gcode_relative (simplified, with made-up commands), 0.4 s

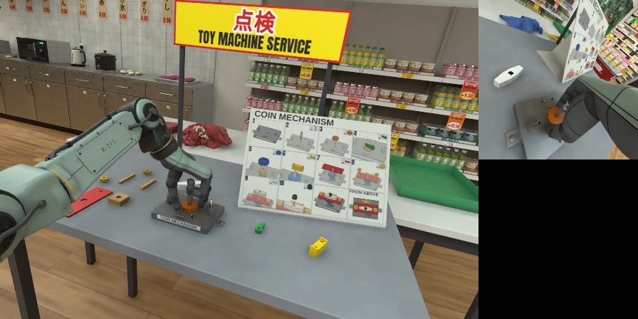R 583 -38 39, 0 1 -100, 68 -73 0, 27, tips 19 24 149, 20 87 150, 8 54 76, -14 50 67. Base. Camera 13 -368 419, 88 32 -35, 38 -92 10

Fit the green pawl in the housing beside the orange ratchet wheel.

G91 G1 X-0.2 Y0.0 Z5.2 A0.0 B0.0 C0.0 S28.6
M100 (thumb) -0.1 1.7 0.0
M100 (index) 0.0 -0.3 0.0
